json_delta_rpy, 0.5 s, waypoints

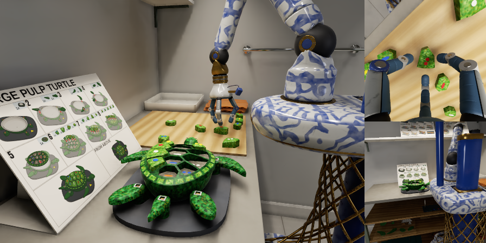R 333 -111 861, -9 12 -99, 92 38 -4, 52, tips 0 -34 146, 30 17 147, -29 17 147. Base. Camera 272 847 1149, 22 -93 -29, -97 -23 -1

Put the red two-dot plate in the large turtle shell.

{"arm": {"position": {"x": 3.6, "y": 1.8, "z": -27.5}, "rotation": {"roll": -0.2, "pitch": 0.0, "yaw": -3.7}, "thumb": {"thumb_x": 0.0, "thumb_y": -0.1, "thumb_z": 0.0}, "index": {"index_x": -0.1, "index_y": -0.2, "index_z": 0.0}, "middle": {"middle_x": -0.5, "middle_y": 0.1, "middle_z": -0.3}}, "base": {"forward": 0.0, "left": 0.1, "turn_left": 0.0}}
